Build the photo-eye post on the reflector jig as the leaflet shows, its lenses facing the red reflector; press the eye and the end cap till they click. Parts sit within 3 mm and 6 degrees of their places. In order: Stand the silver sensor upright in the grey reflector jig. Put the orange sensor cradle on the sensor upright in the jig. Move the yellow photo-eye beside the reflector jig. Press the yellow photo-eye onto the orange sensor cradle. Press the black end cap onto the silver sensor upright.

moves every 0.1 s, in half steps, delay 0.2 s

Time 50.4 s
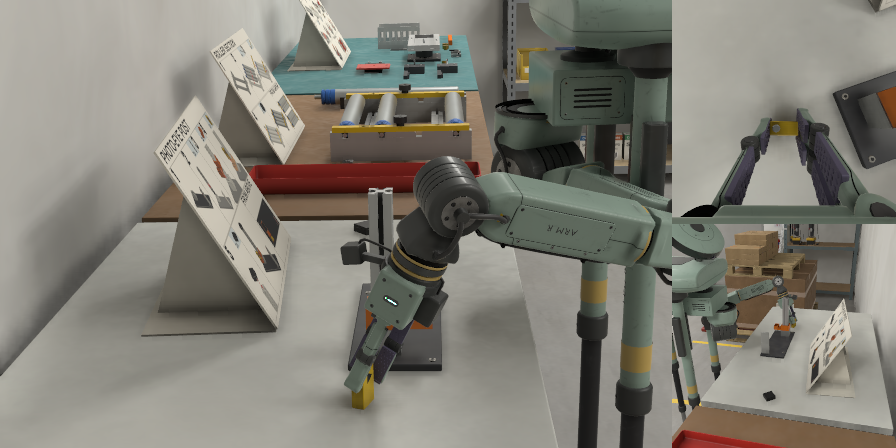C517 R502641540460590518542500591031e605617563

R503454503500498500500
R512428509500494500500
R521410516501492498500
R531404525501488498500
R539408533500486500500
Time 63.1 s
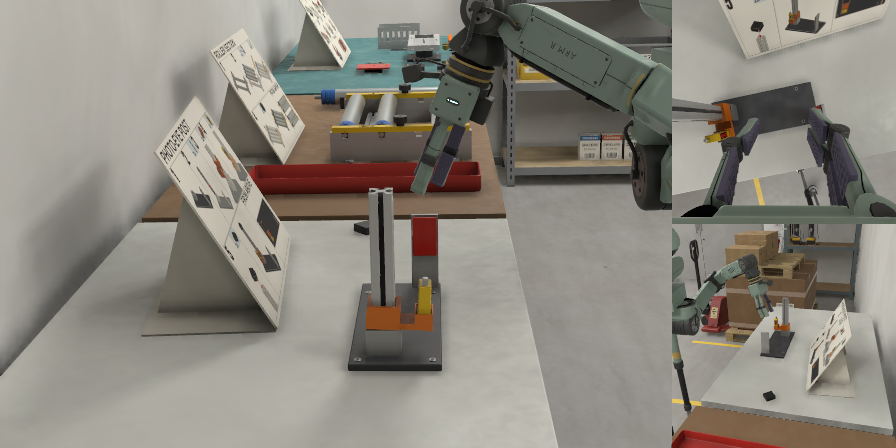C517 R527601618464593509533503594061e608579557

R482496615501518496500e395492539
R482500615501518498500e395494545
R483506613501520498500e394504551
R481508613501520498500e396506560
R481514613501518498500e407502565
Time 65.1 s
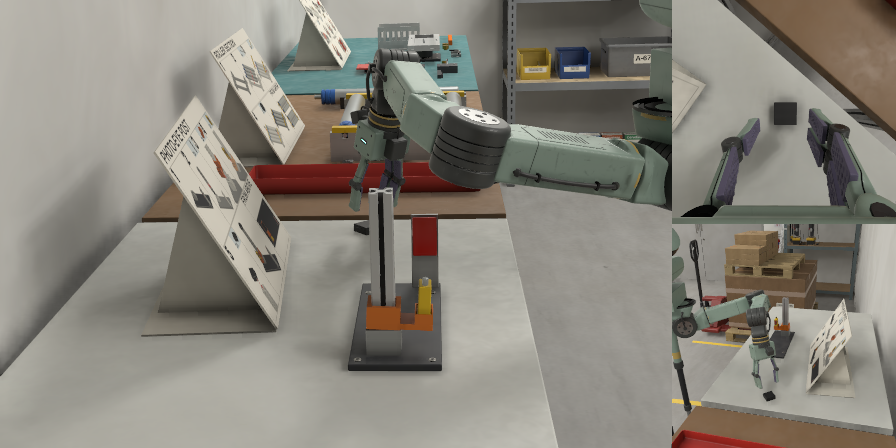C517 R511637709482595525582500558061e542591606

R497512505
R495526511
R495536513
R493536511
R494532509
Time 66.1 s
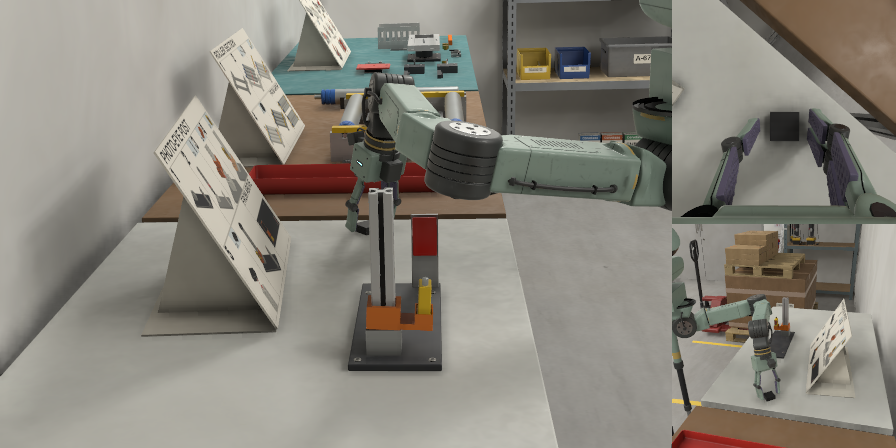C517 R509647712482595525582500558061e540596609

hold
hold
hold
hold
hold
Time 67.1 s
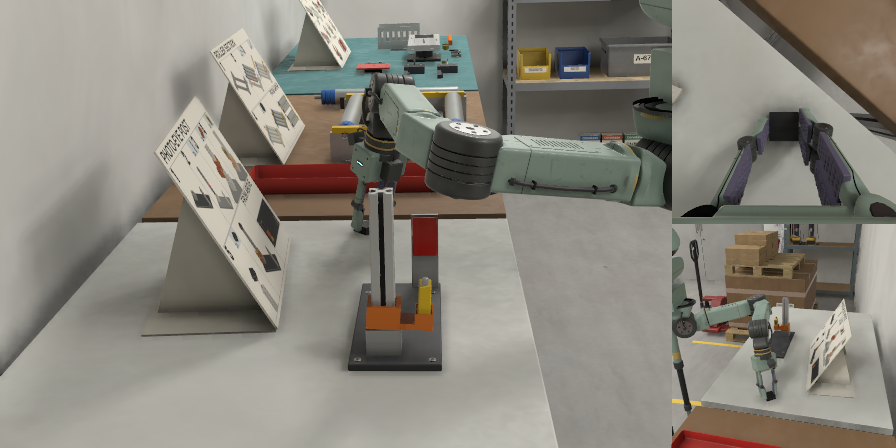C517 R509646712482595525582500558037e540596609

R500448492
R499422479498496501500
R501410465496492501500
R499404448495488503500e524450477
R500410436493486504500e529456468
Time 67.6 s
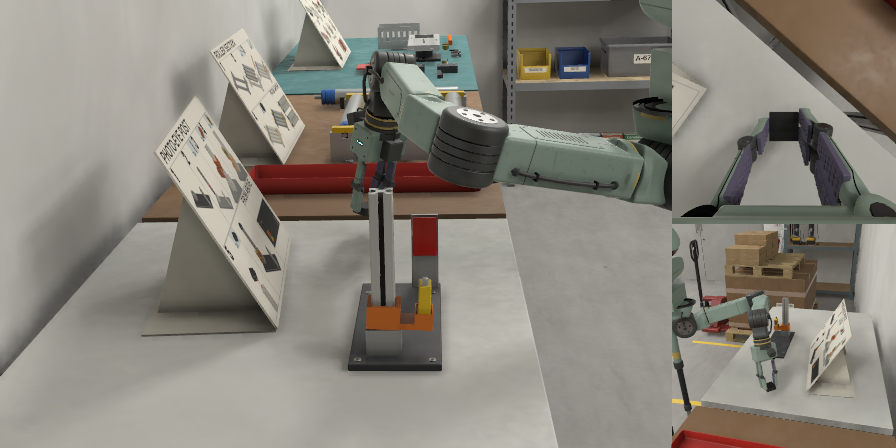C517 R509631708481595524580501560037e543588607

R501416424493482504500
R501424416493482502500
R499430407493480502500
R500436403493480504500
R501442401495478505500
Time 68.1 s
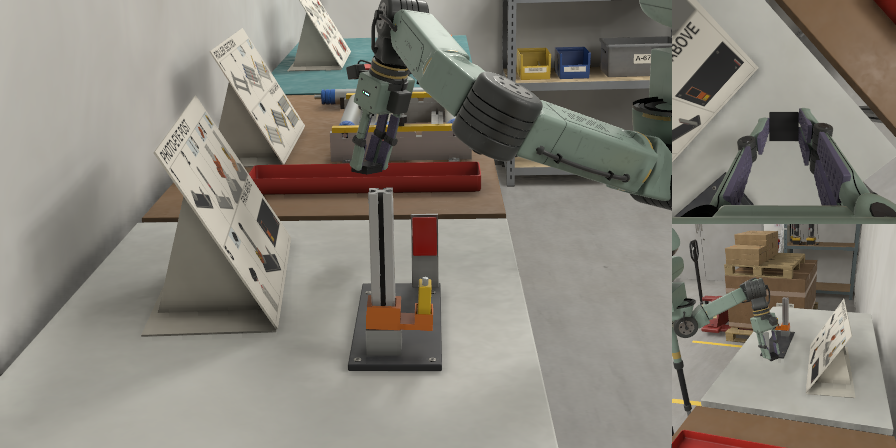C517 R509610688474595516570507571037e552577596

R500446397495478503500
R500452397497478503500
R500456397497478503500
R500460395499478502500e550500451
R500462390499476502500e552504451
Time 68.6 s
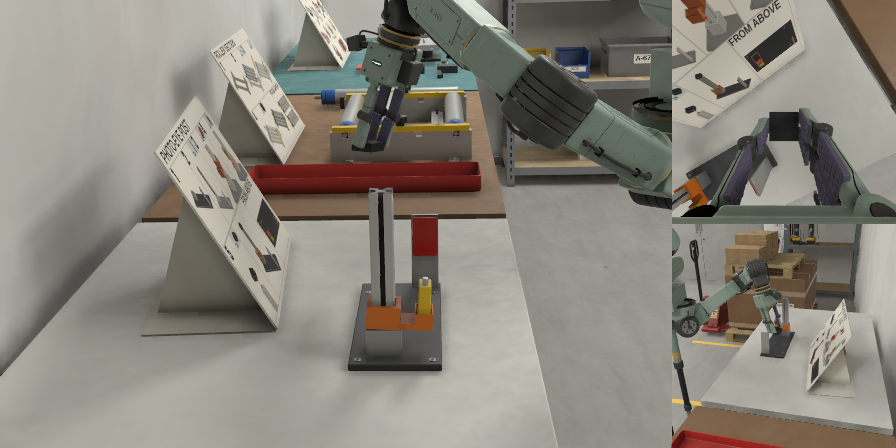C517 R510595658468595506553512584037e567572582

R500466388501476502500
R500470390502478501500
R500472390502478501500
R500476388502480499500
R502478389504480499500
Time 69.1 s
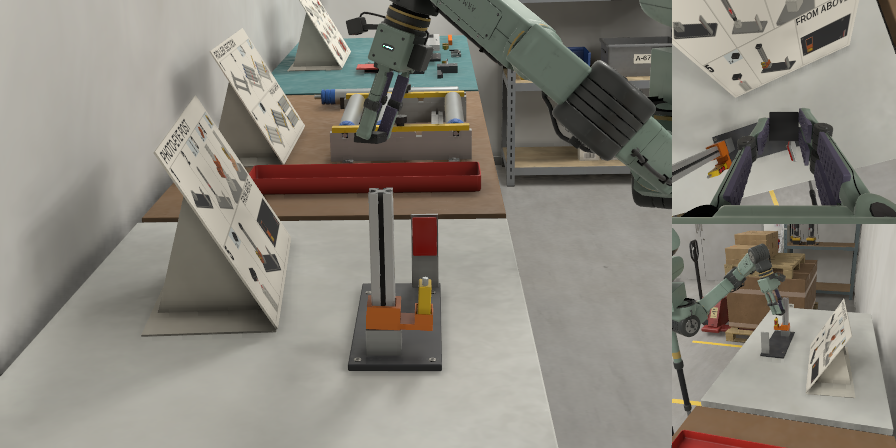C517 R510587632466594502536511593037e581573570

R502480389506480500500
R501484386504480499500
R501488386505482497500e547504479
R502494389505484497500e550494484
R502498389507486498500e541500486
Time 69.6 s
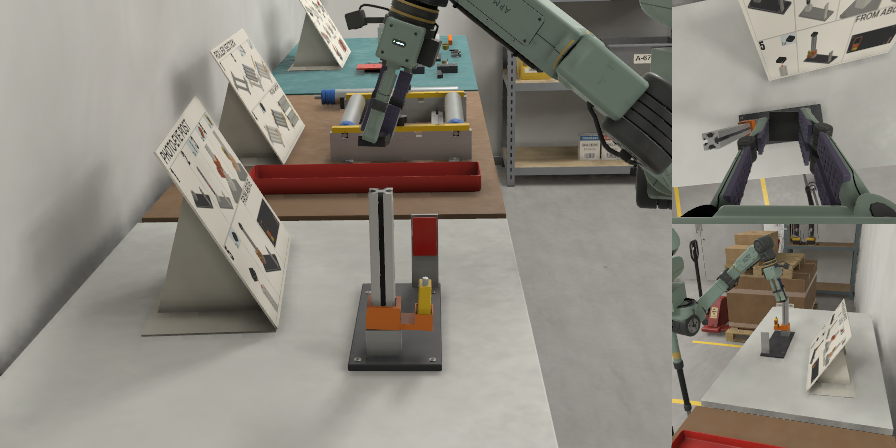C517 R510582602467594502520505598037e594576563

R502508395505488497500
R501518407505490497500
R500526436502492499500
R500530461
R500520484
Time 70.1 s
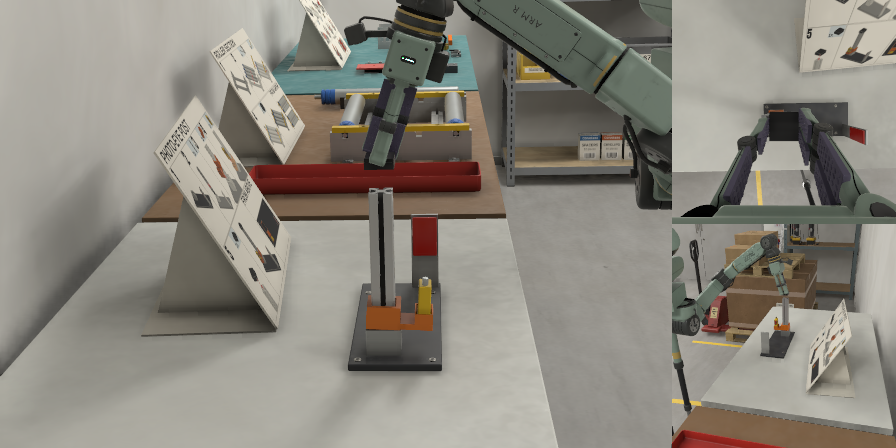C517 R511585577469595504510499600037e602579559

hold
hold
hold
hold
R498504499
R498510499
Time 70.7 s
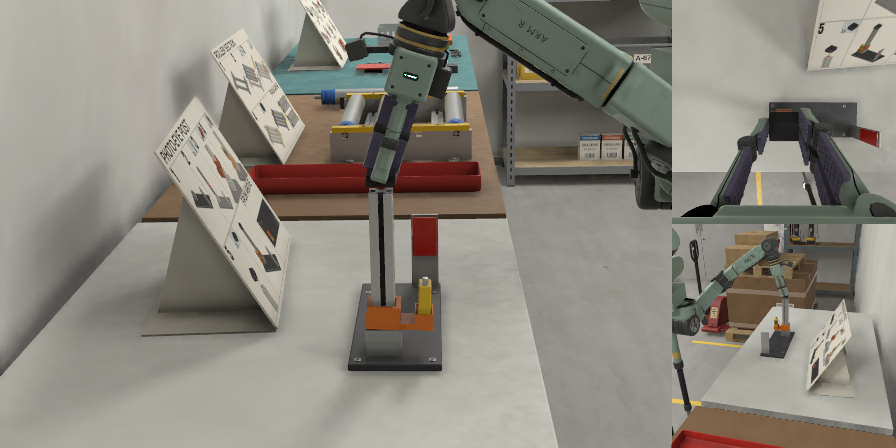C517 R511587575469595503509500600037e603581558

R498516499
R500520500e513498497
R500522500e517492498
R500520500e515492500
R498520499e509500498
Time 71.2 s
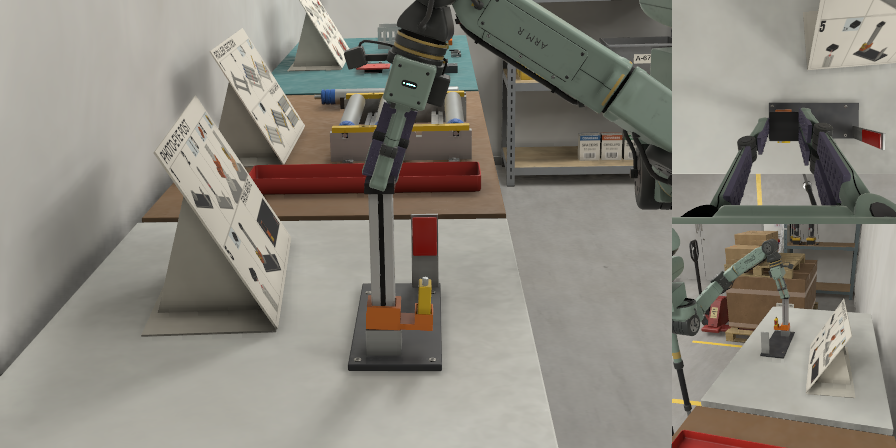C517 R511592575469595503509500600037e605581557

R498522499
R496522499
R496520499
R496514499
R498506499
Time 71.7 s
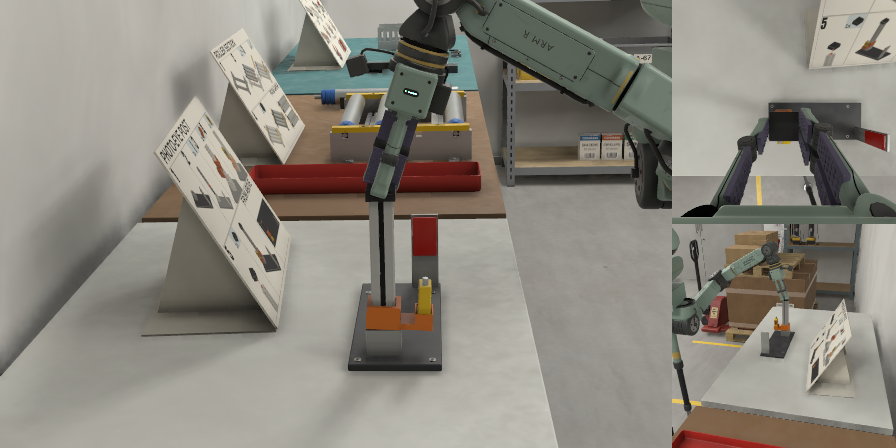C517 R511592575468595503509500600037e606580557

R498500499
R500494500
R500492500
hold
hold
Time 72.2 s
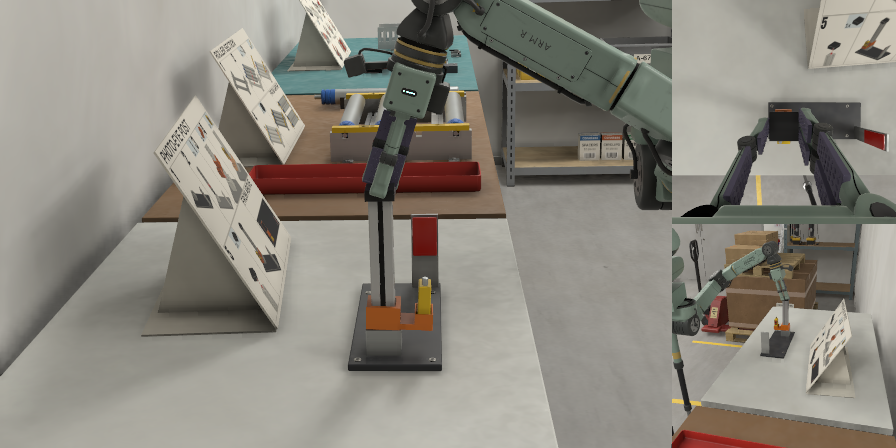C517 R511592575469595503509500600037e606580558

hold
R500502500
R500506500500500500513
R500506500
hold
hold
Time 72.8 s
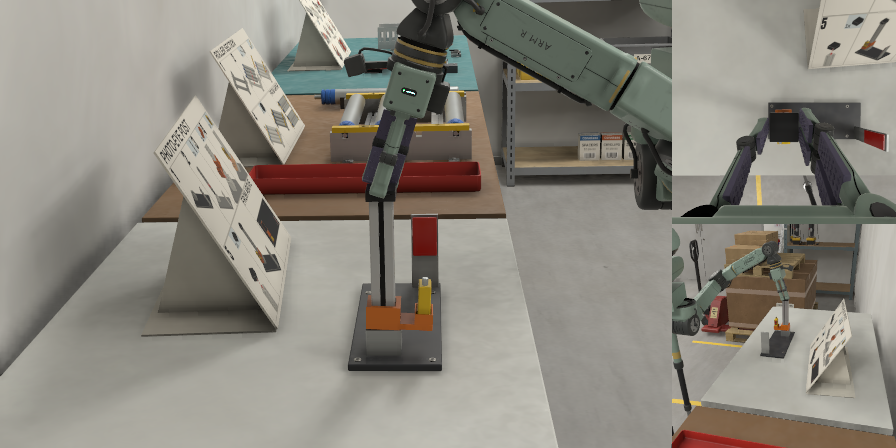C517 R510592575469595503509500600048e606580558

R502498499
R509478498
R517452498
R523426498
R528414497
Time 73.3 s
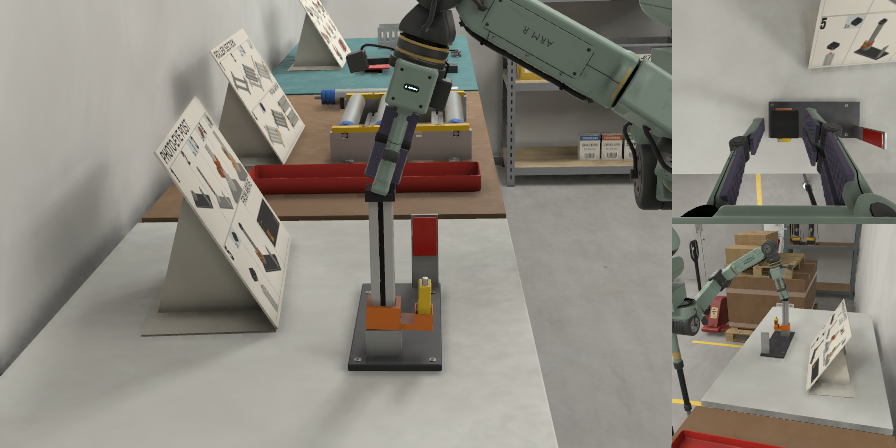C517 R513586575469595503509500600050e606578558

R523424498
R516446500
R508472500
hold
R500500500
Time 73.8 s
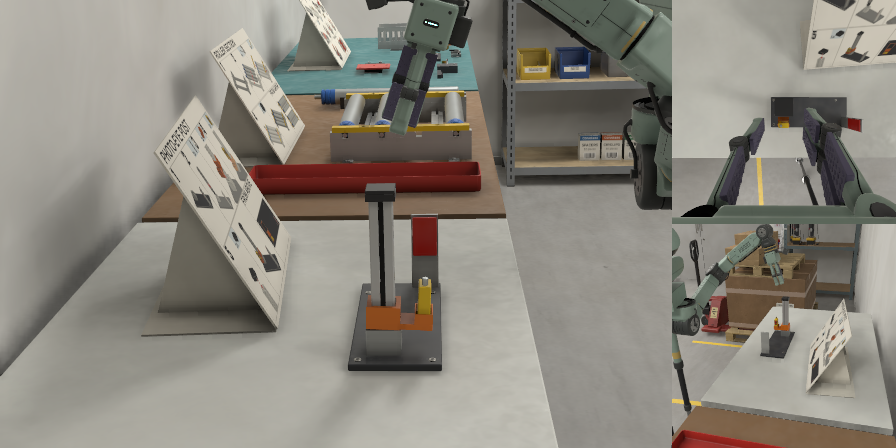C517 R517571574469595503509500600050e607569562

R500500500
hold
hold
hold
hold
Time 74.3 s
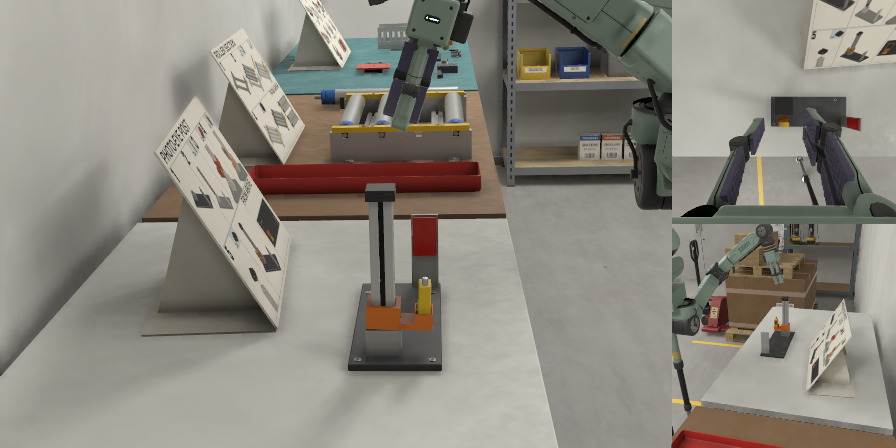C517 R518571574469595503509500600050e607569563

hold
hold
hold
hold
hold
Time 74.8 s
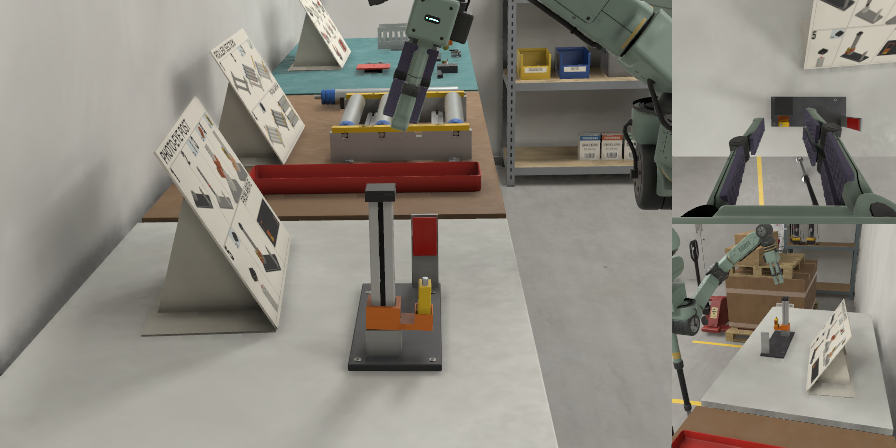C517 R518571574469595503509500600050e607569563

done
